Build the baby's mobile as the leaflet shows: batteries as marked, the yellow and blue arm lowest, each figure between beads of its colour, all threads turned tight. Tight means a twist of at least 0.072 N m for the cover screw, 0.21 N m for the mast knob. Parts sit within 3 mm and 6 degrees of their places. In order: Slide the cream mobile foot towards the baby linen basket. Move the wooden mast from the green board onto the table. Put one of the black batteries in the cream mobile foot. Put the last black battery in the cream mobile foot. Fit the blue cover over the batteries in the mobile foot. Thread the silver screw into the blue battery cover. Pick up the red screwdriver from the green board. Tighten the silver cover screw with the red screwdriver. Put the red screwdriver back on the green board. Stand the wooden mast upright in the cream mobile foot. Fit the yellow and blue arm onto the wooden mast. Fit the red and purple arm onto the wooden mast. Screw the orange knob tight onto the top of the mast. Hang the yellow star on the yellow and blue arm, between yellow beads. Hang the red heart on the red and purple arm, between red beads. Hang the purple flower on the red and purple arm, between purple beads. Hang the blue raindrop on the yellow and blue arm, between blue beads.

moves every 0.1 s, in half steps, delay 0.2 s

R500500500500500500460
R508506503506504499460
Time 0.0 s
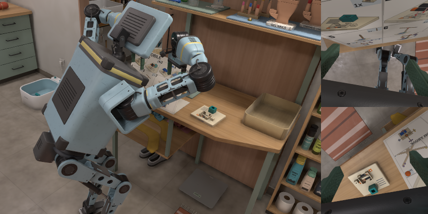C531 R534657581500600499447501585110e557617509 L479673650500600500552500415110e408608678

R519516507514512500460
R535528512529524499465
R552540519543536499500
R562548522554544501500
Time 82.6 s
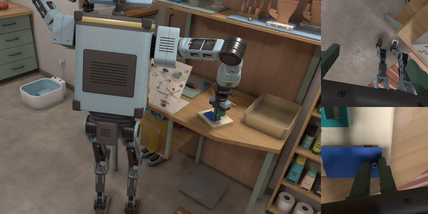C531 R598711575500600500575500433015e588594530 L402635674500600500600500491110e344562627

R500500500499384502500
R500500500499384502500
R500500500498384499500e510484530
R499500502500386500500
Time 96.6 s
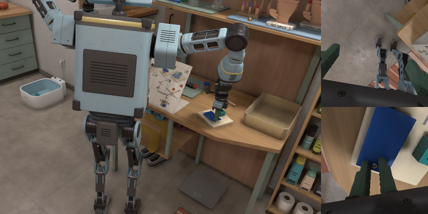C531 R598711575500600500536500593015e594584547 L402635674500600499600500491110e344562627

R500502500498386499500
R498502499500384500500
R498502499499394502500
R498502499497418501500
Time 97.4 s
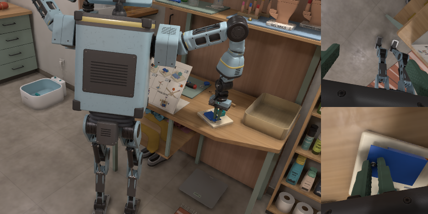C531 R598711575500600501414500552011e597580565 L402635674500600499600500491110e344562627

R501502498500502500497
hold
R501502498500512500500
R501502498500534500500
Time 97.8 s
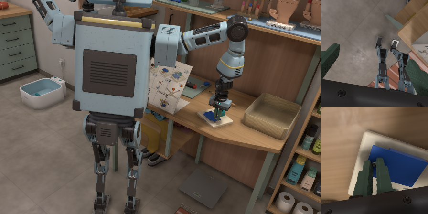C531 R598711575500600501414500551008e597580565 L402635674500600499600500491110e344562627

R501502498500564500500
R501502498500594500500
R501502498500612500500
R500502500500618500500e492516438
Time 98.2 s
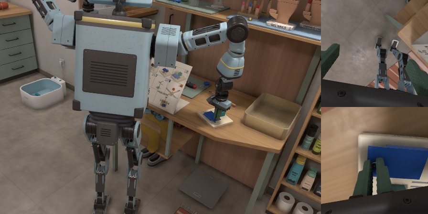C531 R598711575500600500443500582008e596580560 L402635674500600499600500491110e344562627

R500502500501618498500
R500502500503618499500
R500502500503620499500
R500502500502620501500
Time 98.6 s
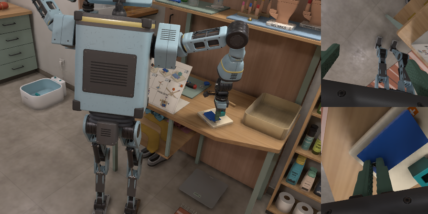C531 R599711575500600500513500599008e595583551 L402635674500600499600500491110e344562627

R499502502503620499500
R501502503501618498500
R501502503503618499500e488524459
R501502503503620499500
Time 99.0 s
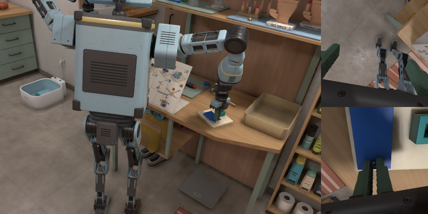C531 R598711575500600500584500555008e593586543 L402635674500600499600500491110e344562627

R502502501503620499500
R503502502501620498500e487524464
R503502502501620498500
R503502502501620498500
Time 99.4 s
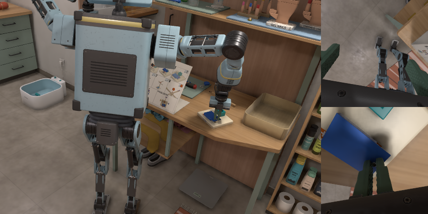C531 R598711575499600499593500462008e590591534 L402635674500600500600500491110e344562627

R504502500501618498500e485526467
R504502500501620498500
R504502500501620498500
R506502499501620498500e484530469
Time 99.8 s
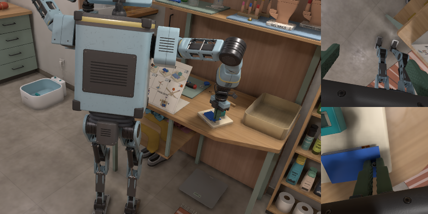C531 R598711575499600500542500409008e588595529 L402635674500600499600500491110e344562627

R506502499501620498500
R504502498501618498500e481532469
R502502497501608498500
R502502497499586497500
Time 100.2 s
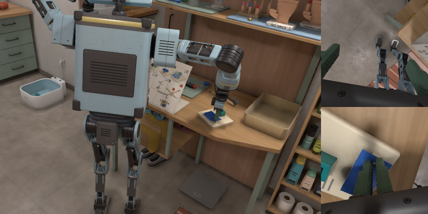C531 R598711575499600500449500414008e584602522 L402635674500600499600500491110e344562627

R500502496498556499500
R500504496500528500500
hold
hold
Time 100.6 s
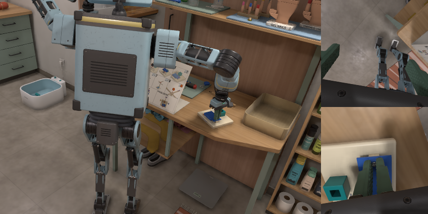C531 R598711575500600500418500442008e582605520 L402635674500600499600500491110e344562627

R500504496498502499507
hold
hold
hold
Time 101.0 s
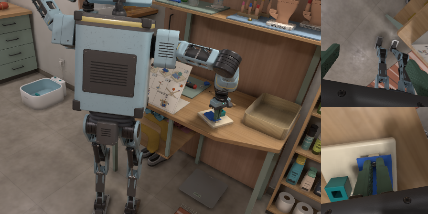C531 R599711575500600500417500444015e582605519 L402635674500600499600500491110e344562627

R498504496499498502500
R498504496499480502500e500502500
R499504497498456499500
R500502496498426499500
R500502496497400501500e514474523
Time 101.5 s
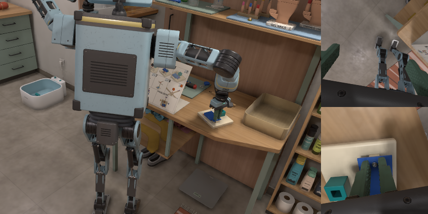C531 R599711575500600501421500439015e582605520 L402635674500600499600500491110e344562627

R501502498499386502500
R500502500500384500500e514476523
R499502502498384499500
R500502500498384499500e515478528
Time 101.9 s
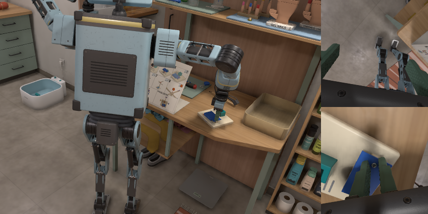C531 R599711575500600500487500401015e585598525 L402635674500600499600500491110e344562627

R500502500497384501500
R498502499497384501500e515480528
R498502499499386502500
R498502499499386502500
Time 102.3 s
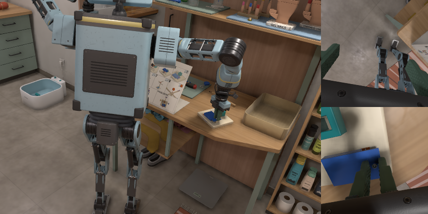C531 R599711575500600500567500426015e588593531 L402635674500600499600500491110e344562627

R498502499498384499500e511482531
R500502500498384499500
R501502498497384501500e511484531
R501502498497384501500
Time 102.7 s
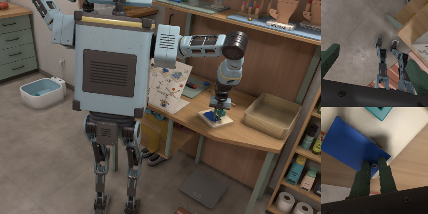C531 R598711575500600500600500502015e591589538 L402635674500600499600500491110e344562627

R501502498498386499500
R501502498498386499500
R501502498498384499500e508486536
R502502501498384499500
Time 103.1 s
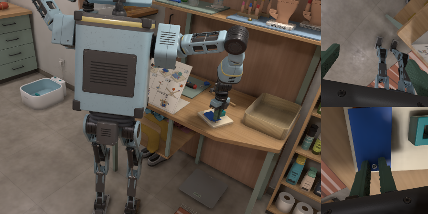C531 R598711575500600500564500577015e593585546 L402635674500600499600500491110e344562627

R503502499498384499500e509488541
R503502499497384501500
R503502499497386501500
R500502500500388500500
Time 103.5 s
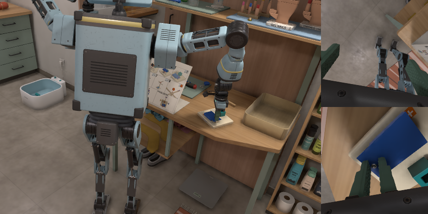C531 R598711575500600500494500600015e595582552 L402635674500600500600500491110e344562627

R498502499500406500500
R498502499497432501497
R498502499497462501500
R500502500500486500497
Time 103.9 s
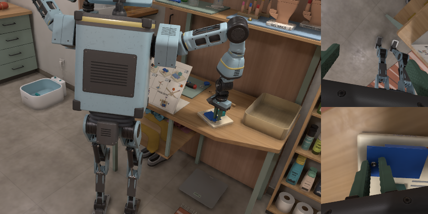C531 R599711575500600501424500566015e596580562 L402635674500600499600500491110e344562627

hold
R500502500500502500497
hold
R500502500500504500500
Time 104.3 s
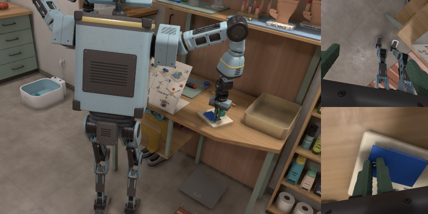C531 R599711575500600501414500551009e597580565 L402635674500600499600500491110e344562627

R500502500500524500500
R500502500500548500500e498506470
R500502500500578500500
R500502500501604498500
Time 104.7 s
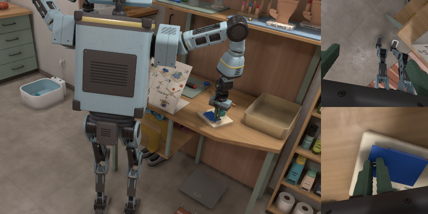C531 R599711575500600500417500556008e597580564 L402635674500600499600500491110e344562627

R500502500501616498500
R500502500503620499500
R498502499503620499500
R499502502502618501500
